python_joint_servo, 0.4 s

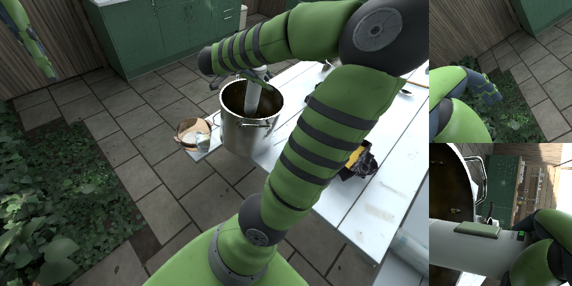R joints -20 -4 -28 124 -91 87 54, 351 -585 697, -63 -60 -50, 67 -74 4, 46, tips 15 4 148, 23 65 143, 6 65 144. L joints -46 20 5 72 -42 79 48, 520 -34 897, 0 0 -100, -100 0 0, 118, tips 15 27 141, 23 -110 144, 6 -110 144. Torso joints 391. Camera 29 -52 1088, 47 -41 -78, -66 -75 0
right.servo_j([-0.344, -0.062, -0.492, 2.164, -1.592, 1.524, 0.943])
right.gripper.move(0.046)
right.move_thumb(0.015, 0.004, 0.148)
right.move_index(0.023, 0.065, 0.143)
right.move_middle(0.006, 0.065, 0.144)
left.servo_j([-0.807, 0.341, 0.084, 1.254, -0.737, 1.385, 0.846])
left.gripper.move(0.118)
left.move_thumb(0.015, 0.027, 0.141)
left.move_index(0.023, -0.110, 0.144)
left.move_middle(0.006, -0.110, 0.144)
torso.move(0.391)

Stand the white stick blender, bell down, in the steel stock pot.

right.servo_j([-0.329, -0.036, -0.505, 2.195, -1.598, 1.487, 1.004])
right.gripper.move(0.031)
right.move_thumb(0.015, 0.018, 0.149)
right.move_index(0.022, 0.056, 0.141)
right.move_middle(0.006, 0.062, 0.143)
